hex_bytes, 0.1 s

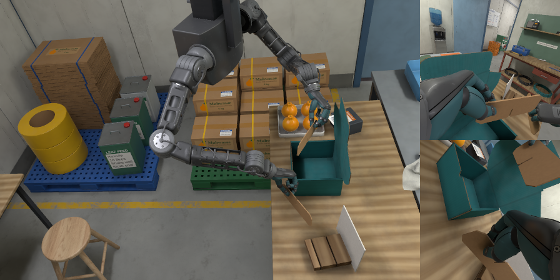R 140 1218 899, 21 90 -39, 89 -1 45, 0, tips 15 38 124, 24 53 125, 6 52 125, -10 42 57. L 272 1060 1112, -42 71 -57, -81 0 59, 0, tips 15 -40 125, 23 -55 125, 6 -54 125, -10 -42 57. Base. Camera 2227, -10 69 71, 99 15 0

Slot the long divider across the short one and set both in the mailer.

8A78677647B67FB761FFF8008008008008008008008008008008008008237F68918297FB87CFF0800800800800800800800800800800800800800800800
